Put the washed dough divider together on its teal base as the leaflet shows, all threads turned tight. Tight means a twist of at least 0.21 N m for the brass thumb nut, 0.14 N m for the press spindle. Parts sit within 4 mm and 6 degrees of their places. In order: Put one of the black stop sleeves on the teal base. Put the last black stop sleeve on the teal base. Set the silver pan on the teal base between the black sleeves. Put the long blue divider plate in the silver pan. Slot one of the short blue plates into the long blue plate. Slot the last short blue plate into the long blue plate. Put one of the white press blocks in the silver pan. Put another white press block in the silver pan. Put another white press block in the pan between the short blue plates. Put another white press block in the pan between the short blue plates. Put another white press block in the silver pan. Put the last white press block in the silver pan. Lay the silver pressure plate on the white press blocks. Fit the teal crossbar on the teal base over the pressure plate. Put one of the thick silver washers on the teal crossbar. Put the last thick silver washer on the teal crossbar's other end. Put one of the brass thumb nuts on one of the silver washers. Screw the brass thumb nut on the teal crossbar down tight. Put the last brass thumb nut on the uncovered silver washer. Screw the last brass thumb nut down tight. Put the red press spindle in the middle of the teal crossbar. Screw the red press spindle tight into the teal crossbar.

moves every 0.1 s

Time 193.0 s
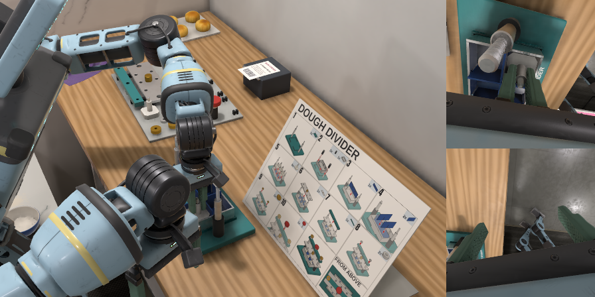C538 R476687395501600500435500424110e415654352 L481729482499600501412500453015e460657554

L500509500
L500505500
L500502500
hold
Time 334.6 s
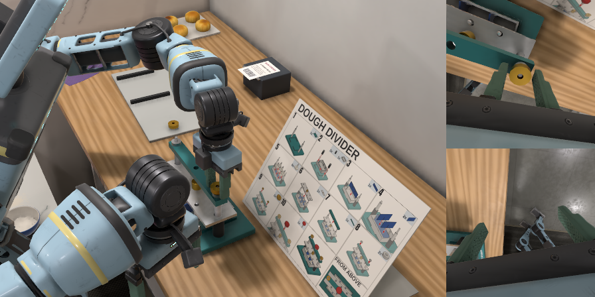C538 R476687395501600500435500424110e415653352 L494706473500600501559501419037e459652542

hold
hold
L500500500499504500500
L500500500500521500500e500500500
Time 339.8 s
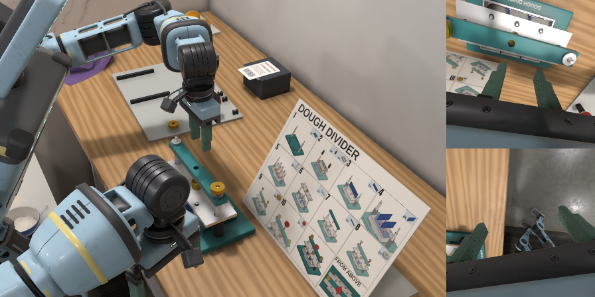C538 R476687395501600500435500424110e415653352 L483699507500600500448500585043e456654576

L488518540500482501500
L488518541501482501500
L487518541501482500500e481508538
L487518540500482500500e478505537
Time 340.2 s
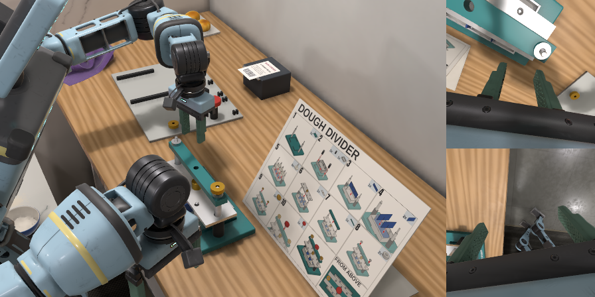C538 R476687395501600500435500424110e415653352 L478707525500600501427500568043e449659593

Re501502500 L488517540500481500500
L488518541500481501500
L488519541500482501500
L488518541500482500500
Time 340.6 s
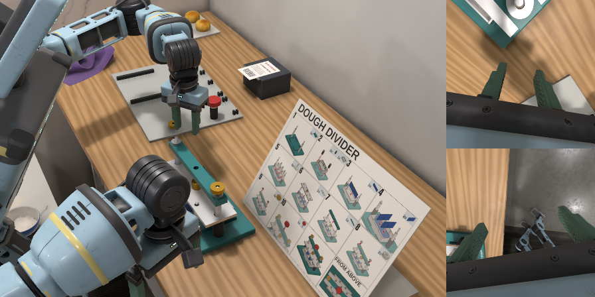C538 R476687395501600500435500424110e415654352 L473715542500600500411500545043e437663609

L487518541501482500500
L487518540501482501500
L488518541500481500500e465506525
L488518541500481500500e463505524
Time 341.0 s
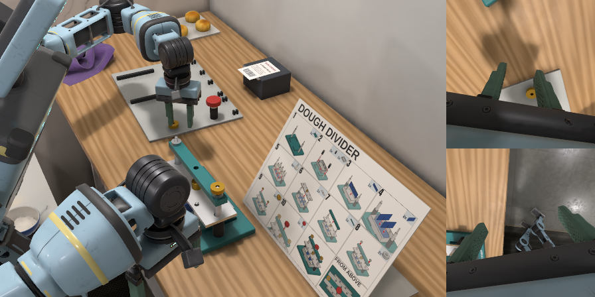C538 R476687395501600500435501424110e415653352 L467722560500600500402500518043e423667621

L487518541500482500500e464506520
L487518540500482500500e463508518
L488516539500482500500e466505514
L490515535501484500500
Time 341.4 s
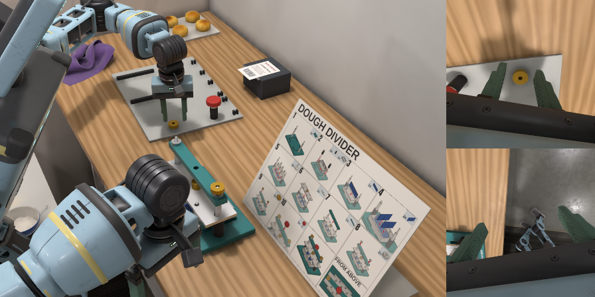C538 R476687395501600500435500424110e415653352 L462730577499600500400499491043e407670629

L492512527501488500500
L495507517500493500500
L498504508500497500500
hold
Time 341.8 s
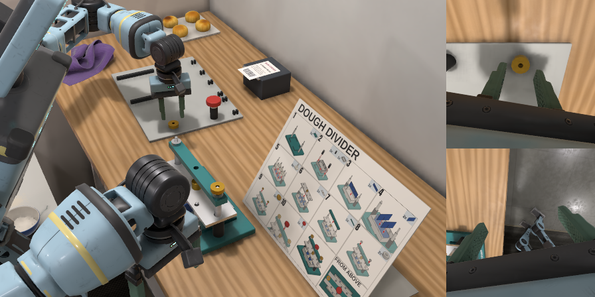C538 R476687395501600500435500424110e415653352 L460733583500600500402500482043e400671631

hold
hold
hold
L500503500
L500507500
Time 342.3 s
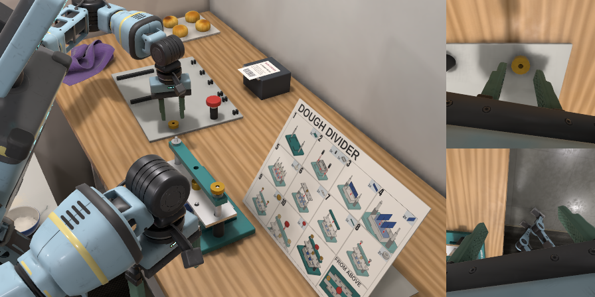C538 R476687395501600500435500424110e415653352 L460734583500600500402500482043e400671631

L500512500
L500514500
L499514500
L499512500
